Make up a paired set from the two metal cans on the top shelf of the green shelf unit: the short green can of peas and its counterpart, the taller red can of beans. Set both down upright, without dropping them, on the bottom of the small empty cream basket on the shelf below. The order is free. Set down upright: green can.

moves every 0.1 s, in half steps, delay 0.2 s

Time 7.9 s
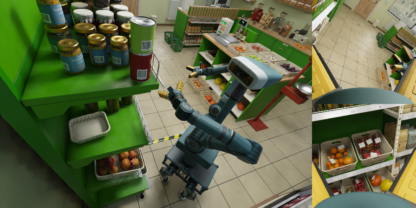C545 R598679536400507496496494600087e685627480 L539630413473507596586456527087e626644330

hold
L500494494498496502500
L499488484496488506500
L500480472493480511500
L501472464491474515500
L501470460489470515500
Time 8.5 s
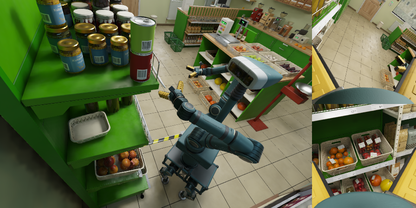C545 R598679536400507496496493600087e685627480 L539628410465508593585461535087e631645332

L499468460487470513500
L499470460487470513500
L499470458487470513500
L499470460485470511500
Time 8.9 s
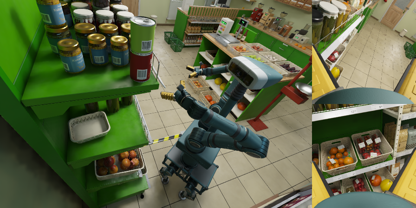C545 R598679536400507496496493600087e685627480 L539621401444512582578474557087e643644340

L499468460485470509500
L499470460485470509500
L499468458485468509500
L500468456485468507500
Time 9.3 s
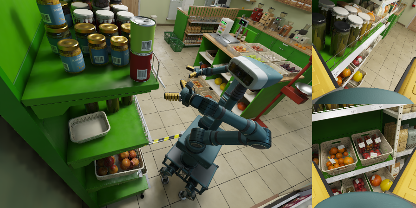C545 R598679536400507496496493600087e685627480 L539614392426515566565487575087e651643351

L499468458486468505500
L499472462488470503500
L498478470492474503500
L500486480496484502500
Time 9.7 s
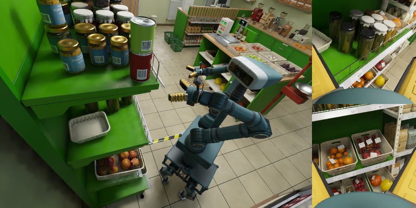C545 R598679536400507496496493600087e685627480 L538607382411518543543499590087e655640365

hold
L500500498500498500500
hold
L500500502
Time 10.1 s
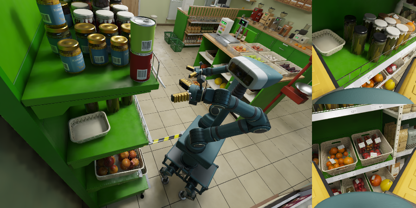C545 R598678536400507496496493600087e685627480 L538606380409518538539500592087e656639369

R500496500 L500496502
R500484500e500484500 L498484500e499486492
R500468500e500466502 L500470500e501468492
R500456500e500456500 L500456500e500456498
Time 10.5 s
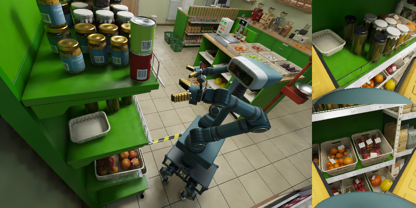C545 R598677536400507496496494600087e685626480 L538604381409517538538500592087e655638369

R500448500e502456494 L500446500e496452504
R500448500e504458494 L500448500e496454502
R500456500e502458498 L500456500e500458500
R500460500e500458500 L500460500e500460500
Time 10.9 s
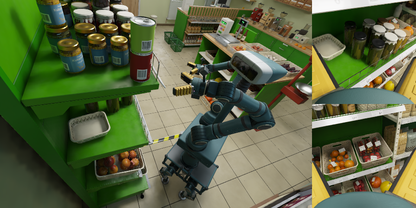C545 R598666536400507496496493600087e686616479 L538593381409518538538500592087e655628369

R500462500e500460500 L500462500e500462500
R500460500e500460500 L500460500e500460500
R500460500e500458502 L500460500e500460498
R500462500e498458502 L500462500e502460498
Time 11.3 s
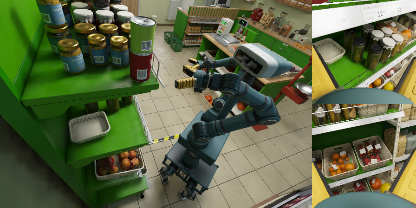C545 R598657536400507496496494600087e686608479 L538584380409518538538500592087e655619369

R500468500e496458506 L500468500e504462498
R500482500e496470506 L500482500e506474498
hold
hold
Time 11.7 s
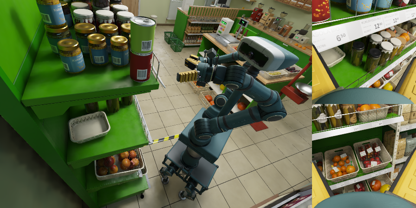C545 R598651536400507496496493600087e685599480 L538578380409518538538500592087e656612368

hold
hold
hold
L492488495
L485472487500502498500
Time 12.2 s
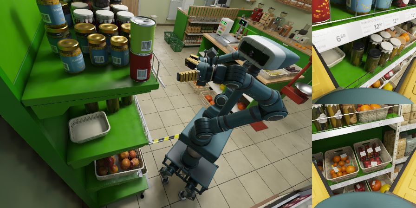C545 R598651536400507496496494600087e685599480 L538578380409517538538500592087e656612368

L470452476
L459432467498502496500
L451422462
L449416460498500496500
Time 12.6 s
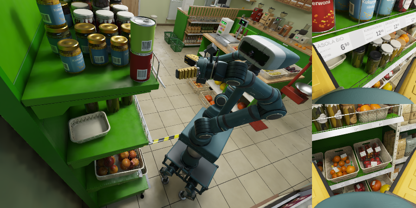C545 R598651536400507496496493600087e685599480 L533568376410520539540500592087e646606367

L449414458498500496500
L449414458498500498500
L453422462
L459430467
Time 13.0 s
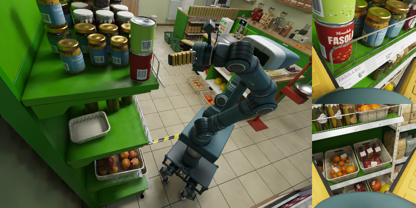C545 R598651536400507496496493600087e685599480 L522549367411523539540500592087e622598365

L468444473
L475460482500498502500
L487478491
hold
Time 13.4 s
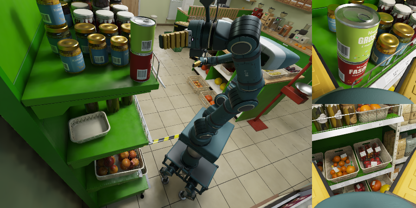C545 R598651536400507496496493600087e685599480 L514537361411523538540500592087e600596364

hold
hold
L488502503500498498500
L473504508498496496500
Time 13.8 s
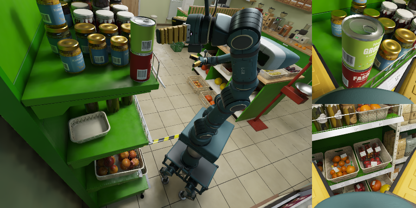C545 R598651536400507496496493600087e685599480 L514536361410523538539500592087e598596363

L455508516498496494500
L444508522498496494500
L446508520
L461506513
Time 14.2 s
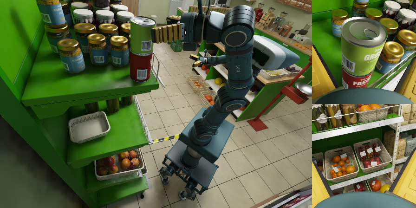C545 R598651536400507496496493600087e685599480 L507537363410526536537500593087e589597365

L473504510500498500500
L481502509
L488502505
hold
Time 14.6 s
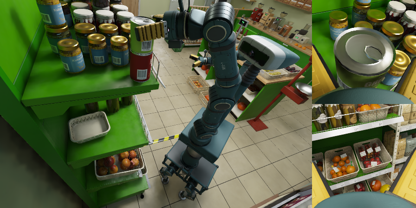C545 R598651536400507496496493600087e685599480 L499539366410527534536500593087e583598365

hold
L502498500500500500460
L502498500500500500460
L500500500500500500460
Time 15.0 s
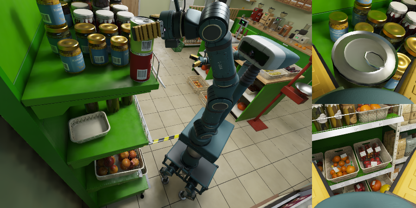C545 R598651536400507496496493600087e685599480 L498539366410527534535500594087e582598365

hold
hold
L500500500500500500460
L500500500500500500490
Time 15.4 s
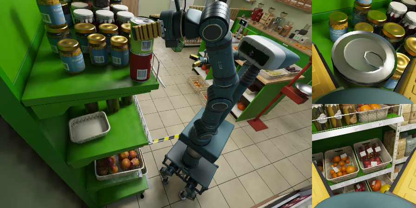C545 R598651536400507496496493600087e685599480 L498539366410527534535500594070e582598365

L500500500500500500490
L500500500500500500490
hold
hold
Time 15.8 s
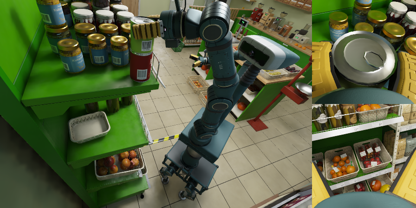C545 R598651536400507496496493600087e685599480 L498539366410527534535500594066e583598365

hold
hold
L506494494502500502500
L515486485
L525484466502496504500
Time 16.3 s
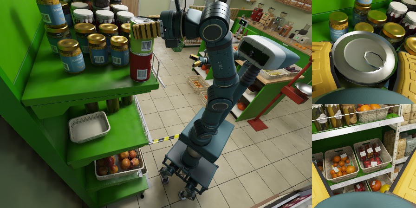C545 R598651536400507496496493600087e685599480 L498539366410527534535500594066e583598365

L525490444502494506500
L526498424502492504500
L521512415500490502500
L506534420500490500500
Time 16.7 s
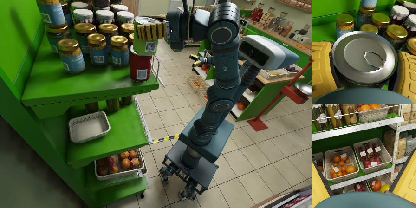C545 R598651536400507496496494600087e685599480 L502536357408524532533499594066e583598363

L496554429500492500500
L485574441500494500500
L474590448
L467594457498498498500
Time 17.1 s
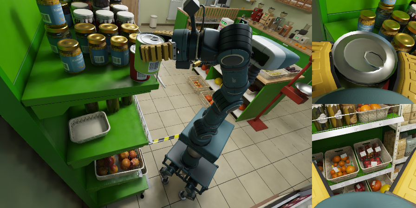C545 R598651536400507496496493600087e685599480 L503545340406523526527500596066e596597362

L463596465498498498500
L462598471
L462600473500500498500
L462600473
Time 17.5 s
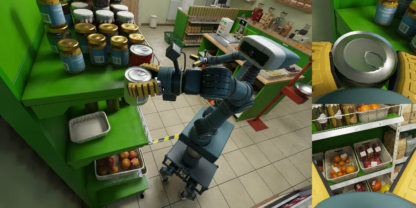C545 R597651536400507496495493600087e685599480 L495566331406524525525500597066e602597361

L460598475
L457600481498500498500
L455598486498500496500
L452594494
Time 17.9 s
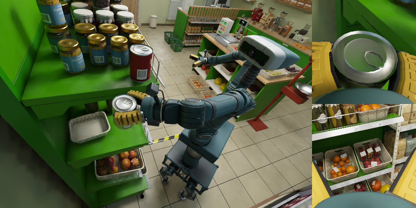C545 R598651536400507496496493600087e685599480 L486588325406524525526500597066e600598358

L448596500
L445590510500498498500
L440588517500496498500
L435582529
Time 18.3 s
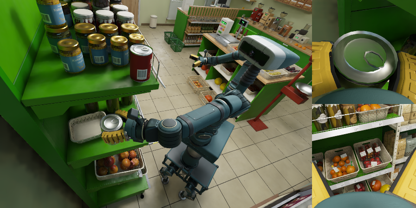C545 R598651536400507496496493600087e685599480 L475610325407526525526500597066e592599357

L433578537500496500500
L432570545500494500500
L432562551500494498500
L429558561500494498500
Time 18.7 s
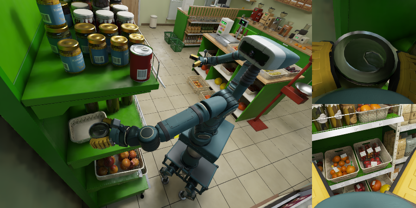C545 R597651536400507496496493600087e685599480 L459630332406527521522500598066e580601358

L429552565500494500500
L428546571500494500500
L430540575500492500500
L432532577500492502500
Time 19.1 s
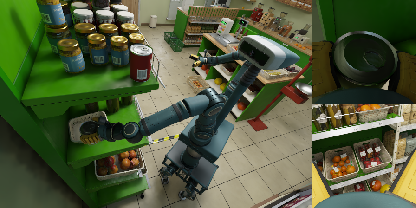C545 R598651536400507496496493600087e685599480 L445641344406528518518499598066e567604363

L432530579500492502500
L431526581500492500500
L438518575500492500500
L451510564
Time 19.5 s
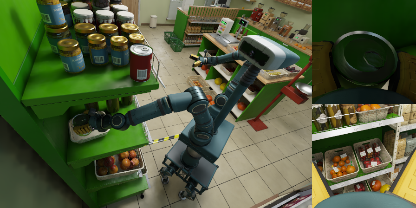C545 R597651536400507496496493600087e685599480 L429650362405528511511500599066e554609370

L469504542500498502500
L486498519
hold
hold
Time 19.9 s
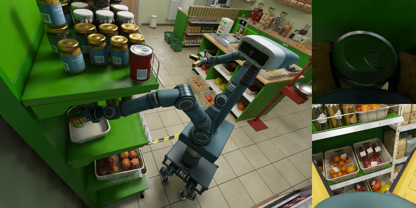C545 R597651536400507496496494600087e685599480 L421653372404528509509500600066e548612376

hold
L500496502
hold
L500504500
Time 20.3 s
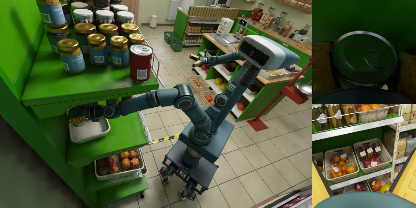C545 R598651536400507496496493600087e685599480 L421652372404528509509500600066e548612376

L502518498
L502536500
L500556500
L500562500
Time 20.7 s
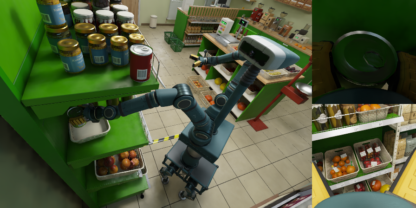C545 R598651536400507496496493600087e685599480 L421656372404528509509500600066e546613378

L500552500
L502536498500498500500
L502526498
L502516500
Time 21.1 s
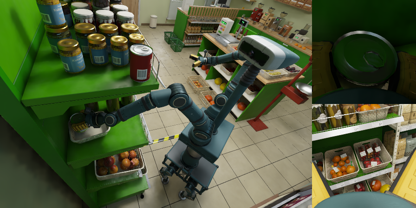C545 R597651536400507496496493600087e685599480 L421668372404528508509500600066e542616382

L500508500
hold
L502498500
hold
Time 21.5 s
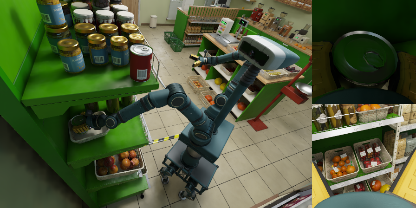C545 R598651536400507496496493600087e685599480 L421670372404528508508500600066e541617383

hold
L500502500
L500504500
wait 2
L500504500500500500517
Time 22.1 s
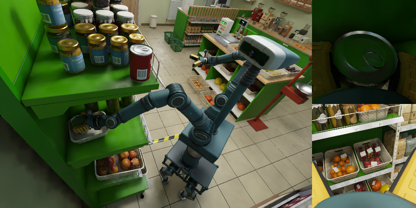C545 R598651536400507496496493600087e685599480 L421670372404527508508500600066e541617383

hold
hold
hold
hold
hold
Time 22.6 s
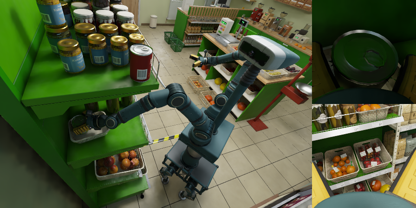C545 R598651536400507496496493600087e685599480 L421671372404527508508500600086e541617383

L500498500
L502488500
L510474499500502498500
L526456498500504494500
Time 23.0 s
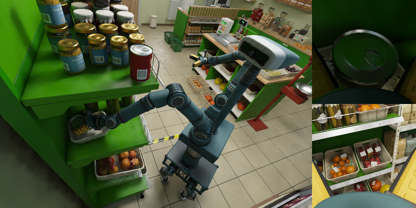C545 R598651536400507496496493600087e685599480 L421671372404527508508500600087e541617383

L542444497501504492500
L559444495499508492500
L569450495499510492500
L569462493499510492500
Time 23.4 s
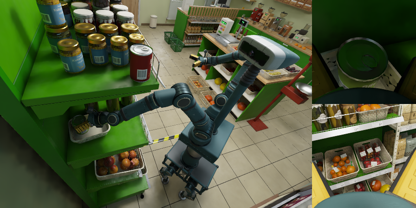C545 R598651536400507496496493600087e685599480 L428661372406531511511500599087e552609375

L560472497498508494500
L542484497500506496500
L524494500500504498500
hold
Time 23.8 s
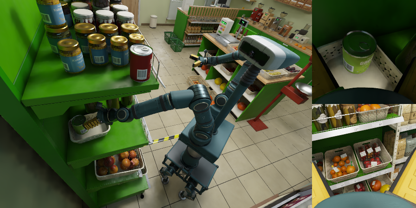C545 R598651536400507496496493600087e685599480 L441653370408536516517500598087e565603367

L502500500
L500500500
hold
L502500496
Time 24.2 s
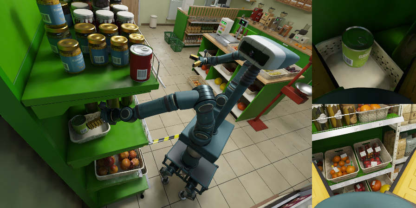C545 R598651536400507496496493600087e685599480 L443652370408536517519500598087e567603366

L511496487500502500500
L526490470
L546480452502504502500
L561472437502504504500
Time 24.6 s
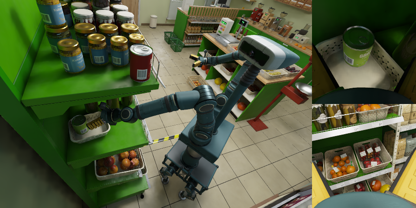C545 R597651536400507496496494600087e685599480 L445652368409536518519500598087e569602364

L572466429502504504500
L574460430500506502500
L573456436500506500500
L575452440500504500500
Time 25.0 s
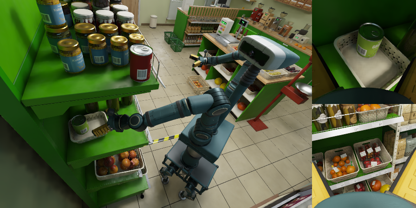C545 R598651536400507496496493600087e685599480 L459645354408533521522500598087e584600358

L575446444500504500500
L574440450500504500500
L574434454500504500500
L571430462500504498500
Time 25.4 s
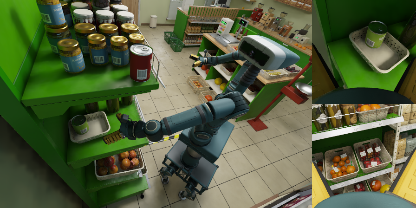C545 R598651536400507496496493600087e685599480 L475634341409533524525500597087e600599355

L571424468498504496500
L570420476498504496500
L566418483498502496500
L565414487498502496500
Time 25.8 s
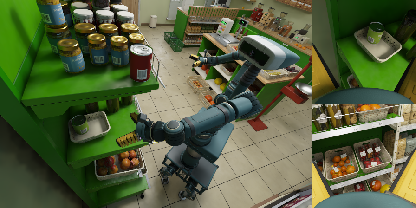C545 R598651536400507496496493600087e685599480 L491618333410535526528500596087e612598358

L560412497498502494500
L558408503498500494500
L555408510498498494500
L551408520500498494500
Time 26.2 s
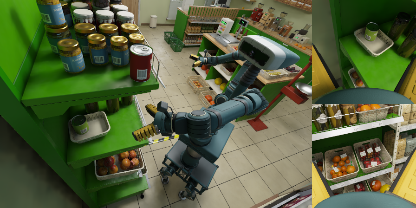C545 R598651536400507496496493600087e685599480 L507597331412539526528500596087e618597364

L544408530500496494500
L537410539498494496500
L528412552498492496500
L517416566500490496500
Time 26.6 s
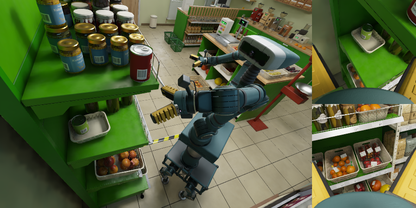C545 R598651536400507496496493600087e685599480 L516579336413543523526499597087e620596370

L502426576500488498500
L491434584500486500500
L483446585500486500500
L482460577500488500500
